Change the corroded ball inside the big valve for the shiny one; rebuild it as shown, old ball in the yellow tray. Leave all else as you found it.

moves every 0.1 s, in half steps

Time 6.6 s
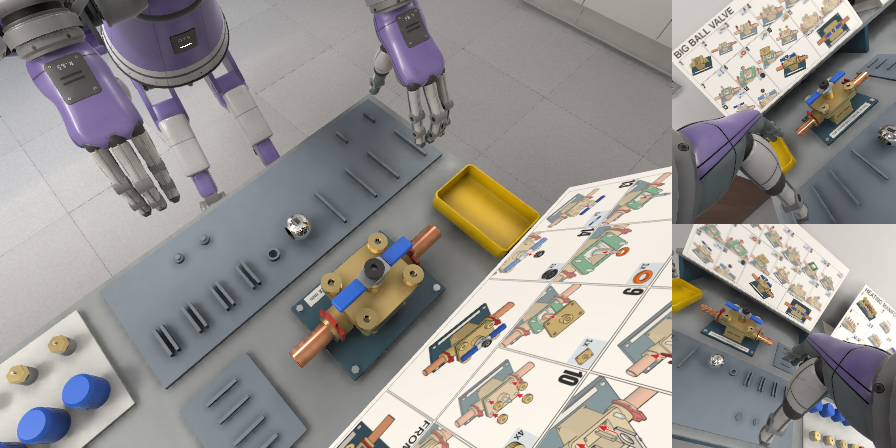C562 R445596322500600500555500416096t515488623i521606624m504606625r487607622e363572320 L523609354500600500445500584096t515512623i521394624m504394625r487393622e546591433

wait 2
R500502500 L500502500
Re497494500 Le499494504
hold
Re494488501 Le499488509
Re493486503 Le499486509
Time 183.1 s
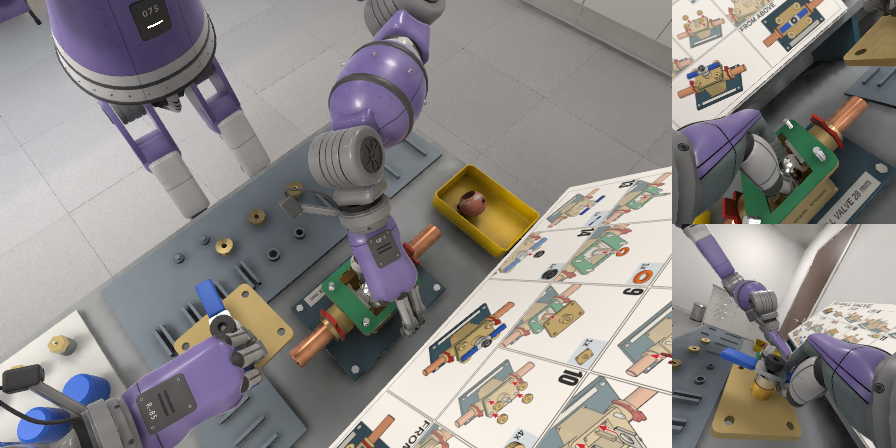C562 R475617271530589536581457539000t516545621i524552624m505541619r489543556e390552279 L514642294502600495451506587046t514483625i518451625m504394625r488393622e526594391

L499504501
L496502502
L497500503
L499500504
L502498504
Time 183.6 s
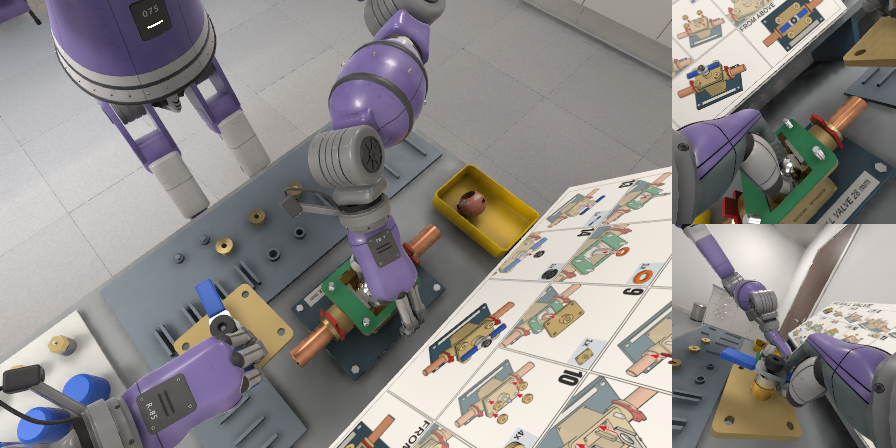C562 R475617271530589536581457539000t516545621i524552624m505541619r489543556e390553279 L514642295502600495451506587046t514483624i518451625m504394625r488393622e526594391

L504496501
hold
L503496500
L504496501
hold
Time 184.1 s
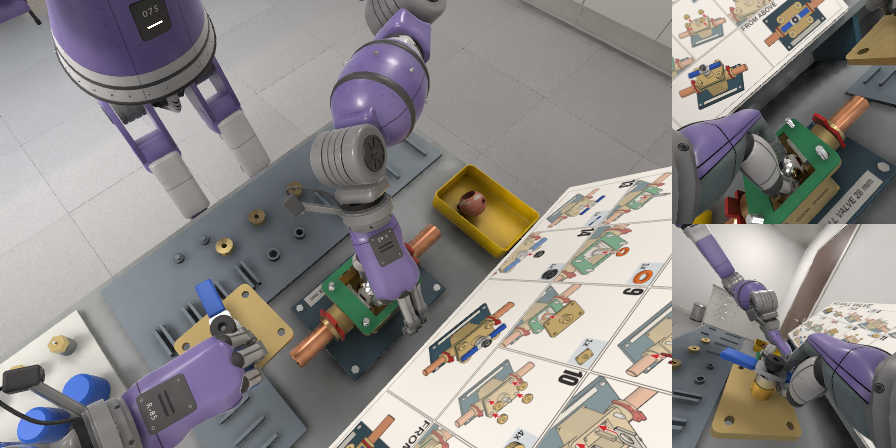C562 R475617271530589536581457539000t516545621i524552624m505541619r489543556e390553279 L515642295502600495451506587046t514483625i518451625m504394625r488393622e526593391

L503500500
L500502500
L499504501
L499504501
L499504501
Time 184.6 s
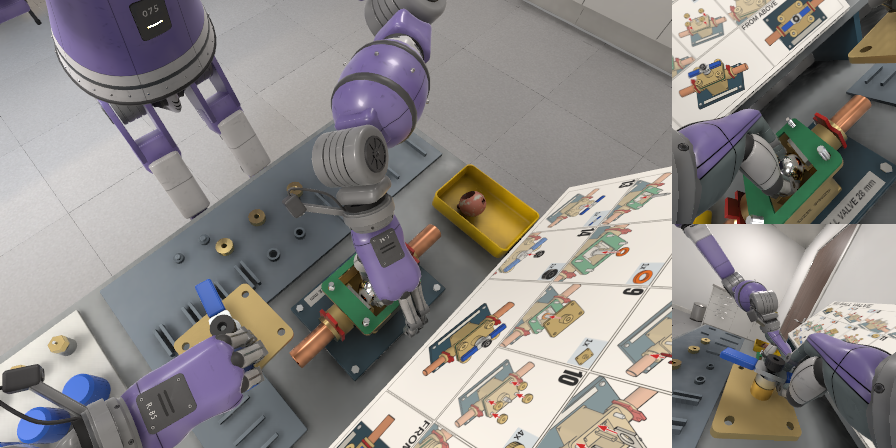C562 R475617271530589536581457539000t516545621i524552624m505541619r489543556e390553279 L515642295502600494451506587046t514483625i518451625m504394625r488393622e526593391

L497504503
L497502503
L499500501
L500500500
L503498500
L503496497
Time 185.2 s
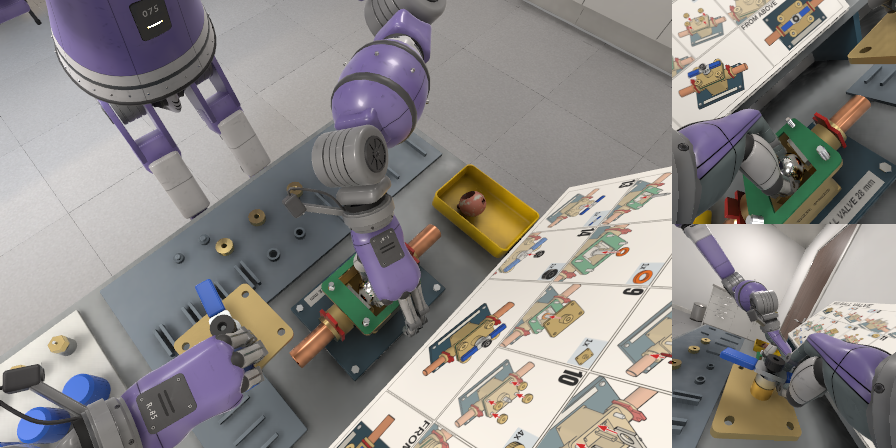C562 R475617271530589536581457539000t516545621i524552624m505541619r489543556e390553279 L515642295502600495451506587046t514483625i518451625m504394625r488393622e526593391

hold
hold
hold
Lt502509501i500499500
Lt502518500i500499500
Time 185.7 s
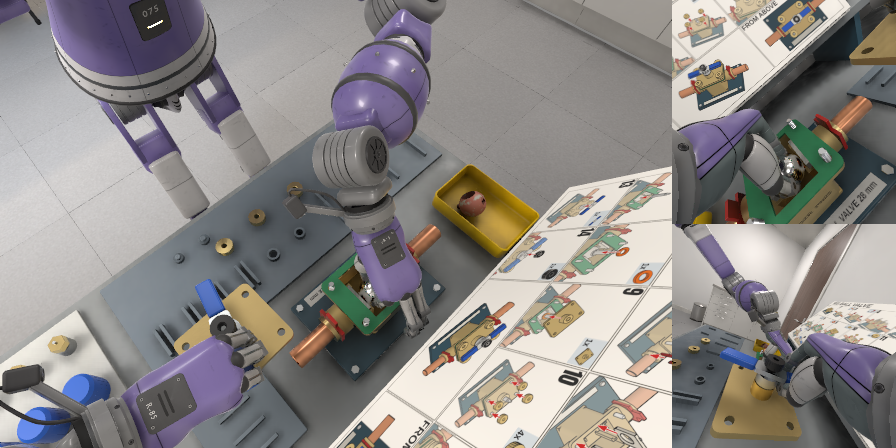C562 R475617271530589536581457539000t516545621i524552624m505541619r489543556e390553279 L516642294502600495451506587051t515489625i518452624m504394625r488393622e526593391

Lt503523498i500499500
Lt502519497i500498501
Lt500505499
L497502503t498496500
Lt497493500
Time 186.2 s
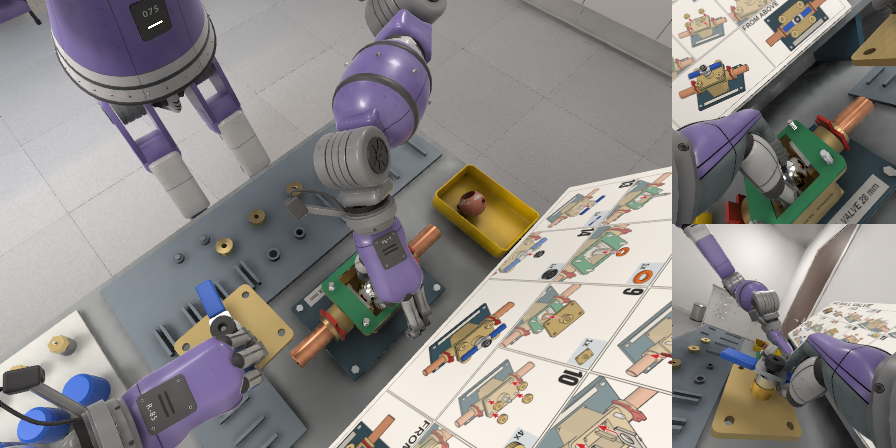C562 R475617271530589536581457539000t516545621i524552624m505541619r489543556e390553279 L516642294502600495451506587063t516500624i518452625m504394625r488393622e526593391

Lt497494500
Lt497497500
Lt498497500
hold
Lt499498500
hold
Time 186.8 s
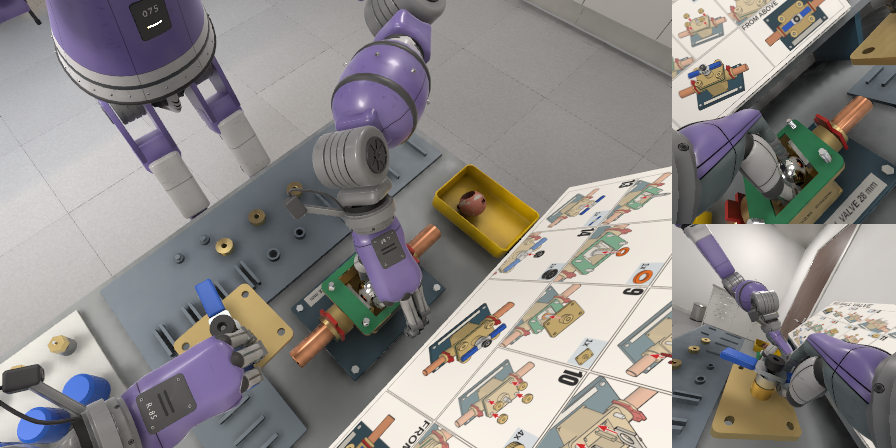C562 R475617271530589536581457539000t516545621i524552624m505541619r489543556e390553279 L516642294502600495451506587056t515494625i518452625m504394625r488393622e526593391

L499500504t500499500
L497498506t501500500
L497496506
L499494501
L500494500
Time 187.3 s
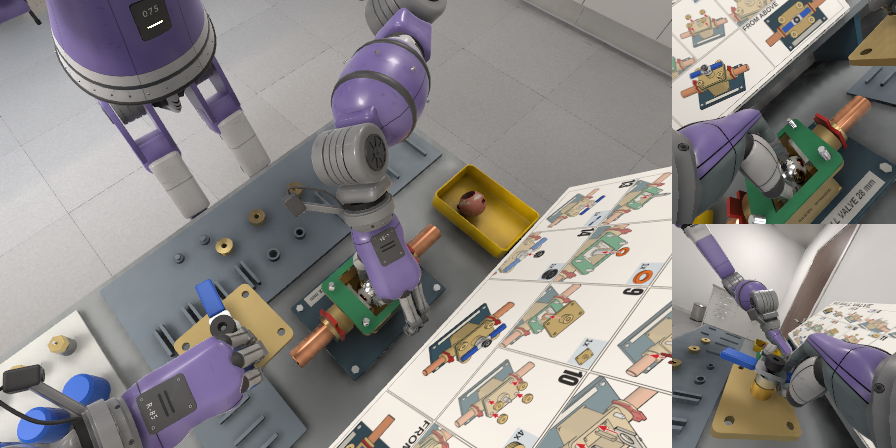C562 R475617271530589536581457539000t516545621i524552624m505541619r489543556e390553279 L515641295502600495451506587056t516493625i518451625m504394625r488393622e526593391

L501492499500500500500
L501492499
L500492500t498500500
L500496500t497499500
Lt497499500
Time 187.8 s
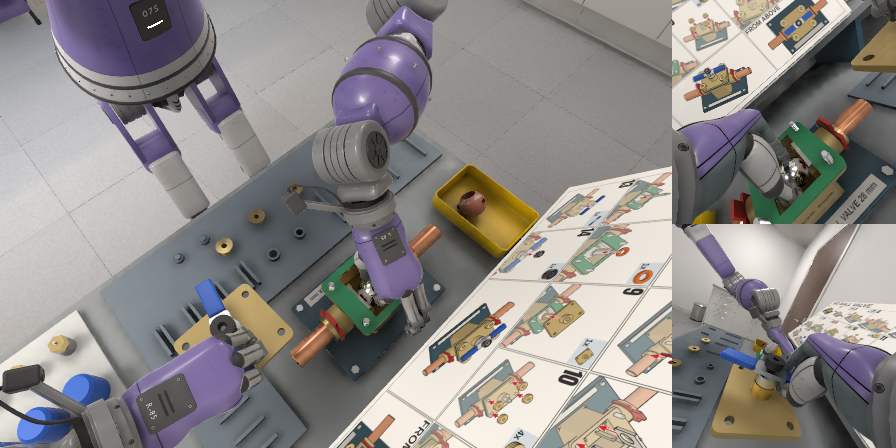C562 R475617271530589536581457539000t516545621i524552624m505541619r489543556e390553279 L516640295502600495451506587057t515494625i518451625m504394625r488393622e526593391

hold
Lt499500500
Lt501500500
Lt504511500
Lt505515499
Lt502509499
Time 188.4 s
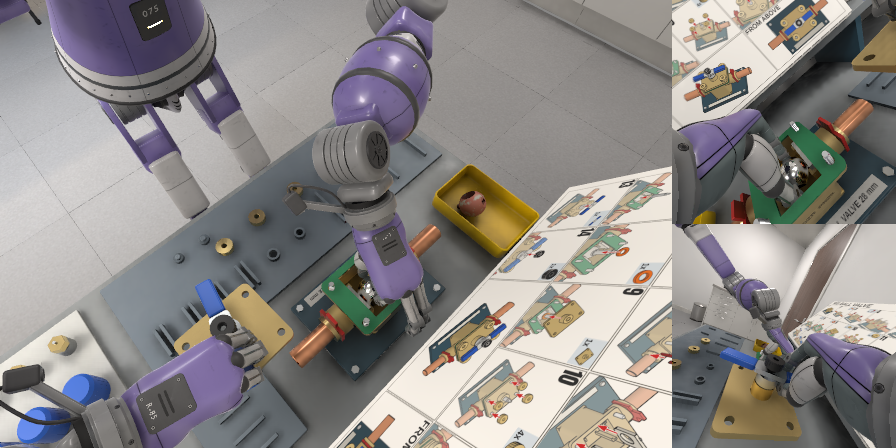C562 R475617271530589536581457539000t516545621i524552624m505541619r489543556e390553279 L516640294502600495451506587063t516501625i518451625m504394625r488393622e526593391

Lt500503499
Lt498499499
Lt496498499
Lt495498499
Lt496499500
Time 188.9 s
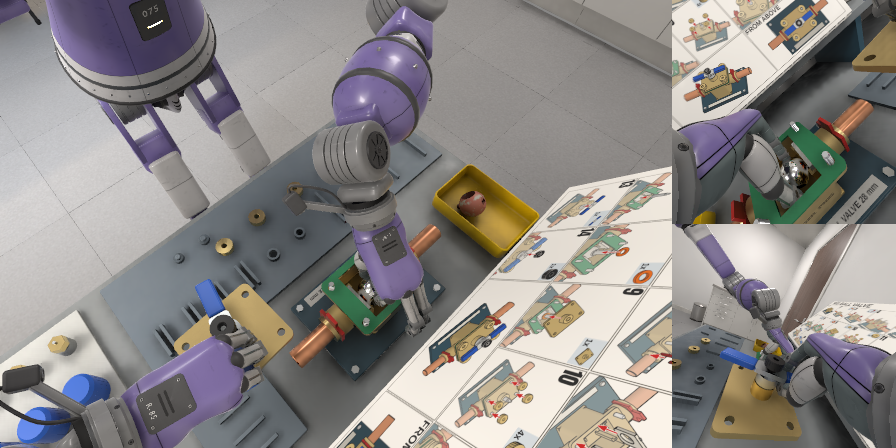C562 R475617271530589536581457539000t516545621i524552624m505541619r489543556e390553279 L516640294502600495451506587060t514497624i518452625m504394625r488393622e526593391

Lt497501500
Lt498503501
Lt500504501
Lt501505500
Lt502504499
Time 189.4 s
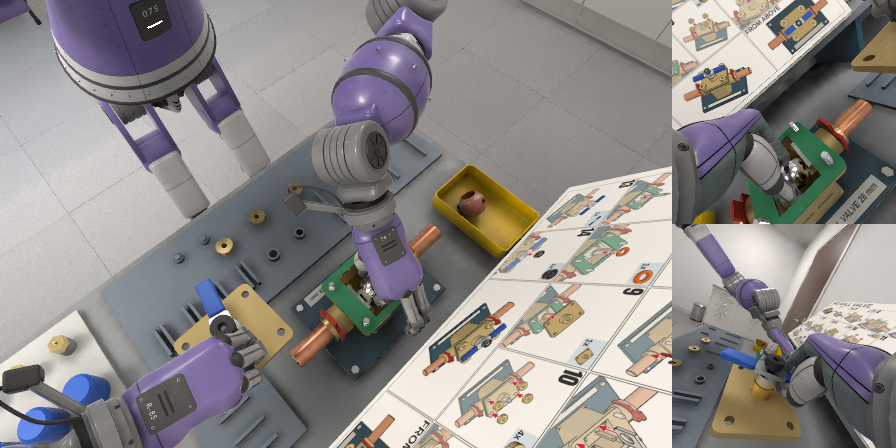C562 R475617271530589536581457539000t516545621i524552624m505541619r489543556e390553279 L516640294502600495451506587062t514500626i518452625m504394625r488393622e526593391

L500496500t502502499
L500492500t502500498
L500486497t501499498
L501482496
L501478496t498500500
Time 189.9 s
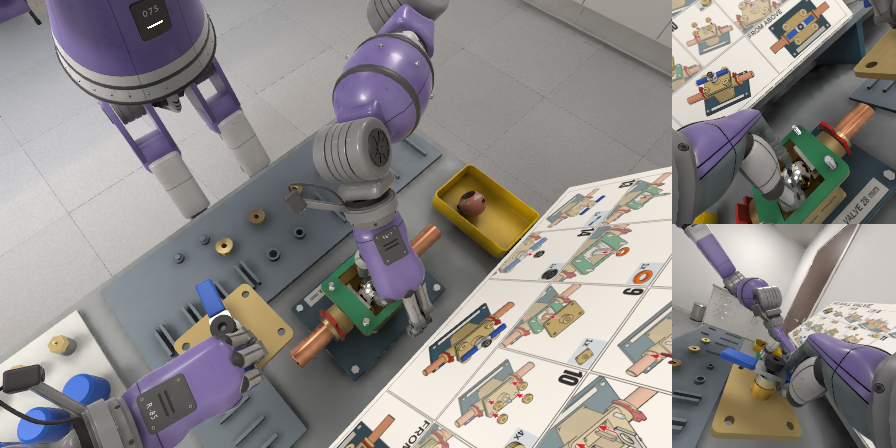C562 R475617271530589536581457539000t516545621i524552624m505541619r489543556e390553279 L516638294502600495451506587062t517499623i518452625m504394625r488393622e526592390

L501476499t498501501
L500470500
L500462503t500501501
L499456501t500501500
L500456500
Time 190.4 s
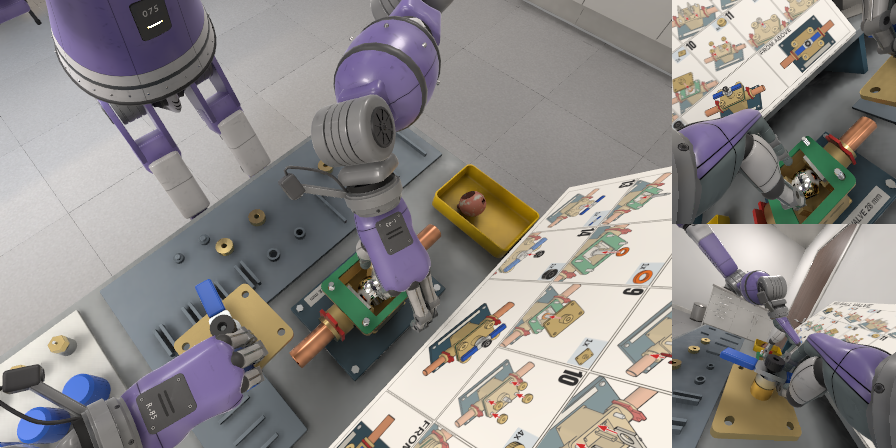C562 R475617271530589536581457539000t516545621i524552624m505541619r489543556e390553279 L516629294502600495451506587063t515500625i518452625m504394625r488393622e528589389

L500468500
hold
hold
hold
hold
hold
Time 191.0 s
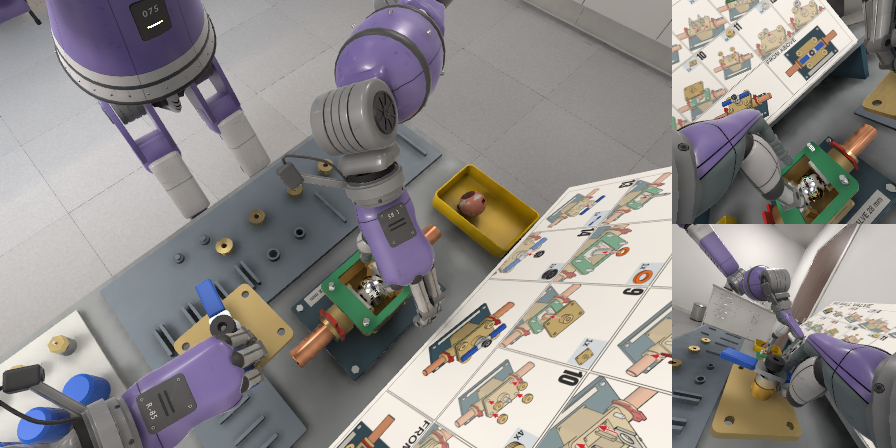C562 R475617271530589536581457539000t516545621i524552624m505541619r489543556e390553279 L516625294502600495451506587063t515501624i518452625m504394625r488393622e529587389

L496510499501506499500
L494520497501512496500e501498499
L496530499501510496500
L500536500
L499540501
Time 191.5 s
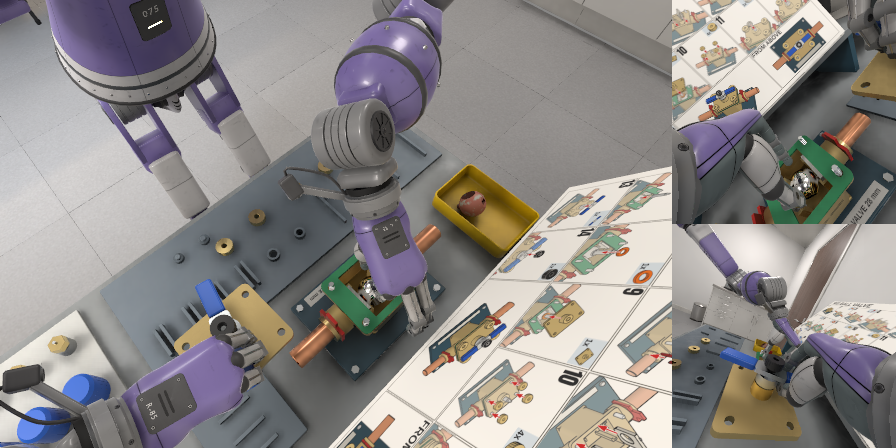C562 R475617271530589536581457539000t516545621i524552624m505541619r489543556e390553279 L516632293504600496456506590063t515501624i518452625m504394625r488393622e528588389

L500538500
L499532501
L499526501
L500518500
L499516501
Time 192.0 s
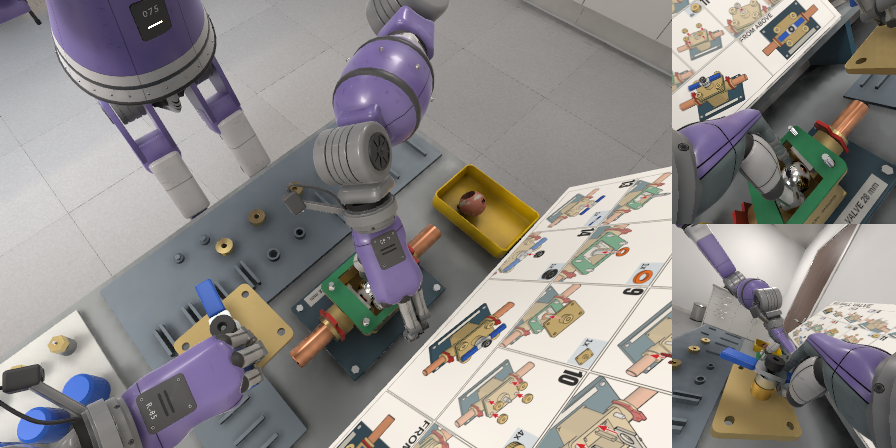C562 R475617271530589536581457539000t516545621i524552624m505541619r489543556e390553279 L516639293504600496456506590063t515501624i518452625m504394625r488393622e526592390

L497514503
L497512506
L497510506
L497510506
L497508506t500502500
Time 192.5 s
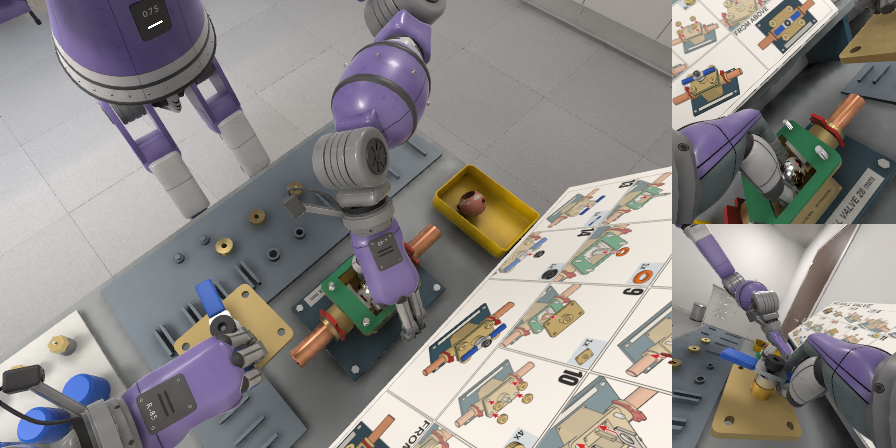C562 R475617271530589536581457539000t516545621i524552624m505541619r489543556e390553279 L515642294504600496456506590062t515499625i518452625m504394625r488393622e526593391

Lt501504500
Lt501507500
Lt501508499
Lt501497499
Lt499489499
Lt496490499
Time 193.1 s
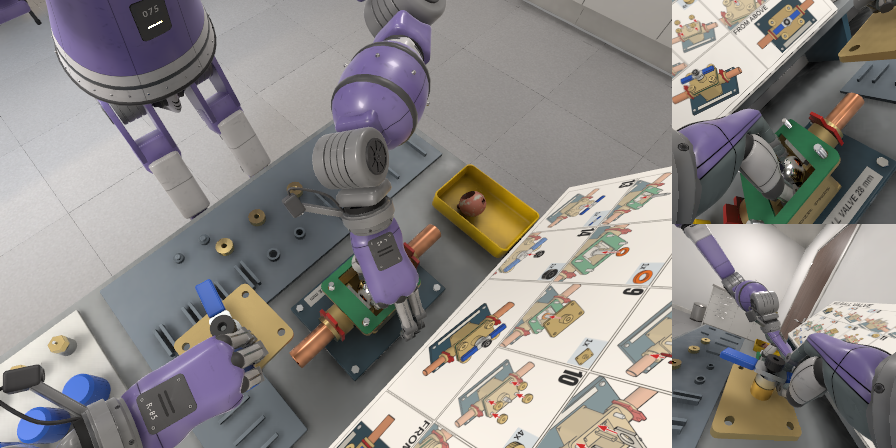C562 R475617271530589536581457539000t516545621i524552624m505541619r489543556e390553279 L515642294504600496456506590057t515494624i518451625m504394625r488393622e526594391

Lt494493499
hold
hold
Lt497498499i500499500
Lt498499499
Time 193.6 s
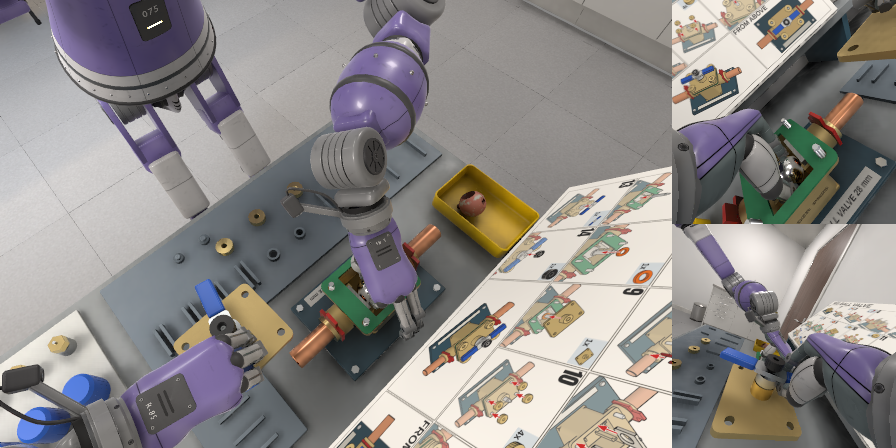C562 R475617271530589536581457539000t516545621i524552624m505541619r489543556e390553279 L515642294504600496456506590052t513490624i518452625m504394625r488393622e525594391

Lt499499499i500497501
Lt499500499
Lt500501499
Lt500502499
Lt500503499
